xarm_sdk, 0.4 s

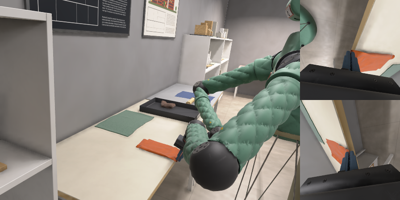R 497 89 14, 77 4 -64, -64 4 -77, 3. L 499 197 20, 34 -17 -93, 94 5 33, 2. Base. Camera 246 1229 618, 38 -88 -28, -91 -41 8
right.set_servo_cartesian([497.5, 88.9, 14.4, -129.8, 3.1, -89.6])
right.set_gripper_position(20)
left.set_servo_cartesian([498.7, 196.9, 19.9, 160.2, 10.4, 89.1])
left.set_gripper_position(14)
base.move(0.0, 0.0, 0.0)

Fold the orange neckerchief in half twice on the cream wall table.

right.set_servo_cartesian([497.4, 88.8, 15.0, -129.8, 3.1, -89.6])
right.set_gripper_position(244)
left.set_servo_cartesian([499.0, 196.4, 19.7, 160.1, 10.4, 89.1])
left.set_gripper_position(0)
base.move(-0.2, 0.0, 0.0)
